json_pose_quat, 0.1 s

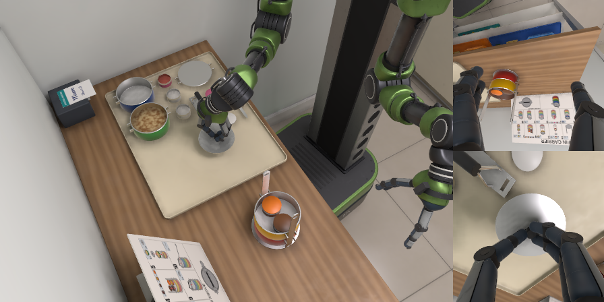R 490 -54 73, 0 1 -100, -57 82 1, 4, tips 0 -10 145, 12 10 146, -12 11 147. L 343 477 203, 38 -19 -91, 45 89 0, 126, tips 0 75 145, 12 -74 147, -12 -74 147. Base. Camera 879 571 1139, -30 -44 -85, -79 62 -4
{"right": {"position": [0.490, -0.054, 0.073], "rotation": [0.000, -0.299, 0.954, 0.003], "gripper": 0.004, "thumb": [0.000, -0.010, 0.145], "index": [0.012, 0.010, 0.146], "middle": [-0.012, 0.011, 0.147]}, "left": {"position": [0.343, 0.477, 0.203], "rotation": [0.211, 0.228, 0.949, -0.050], "gripper": 0.126, "thumb": [0.000, 0.075, 0.145], "index": [0.012, -0.074, 0.147], "middle": [-0.012, -0.074, 0.147]}, "base": [0.000, 0.000, 0.000]}

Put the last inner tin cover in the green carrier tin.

{"right": {"position": [0.528, -0.105, 0.084], "rotation": [0.000, -0.261, 0.965, -0.002], "gripper": 0.000, "thumb": [0.000, 0.001, 0.140], "index": [0.012, 0.003, 0.143], "middle": [-0.012, 0.000, 0.143]}}
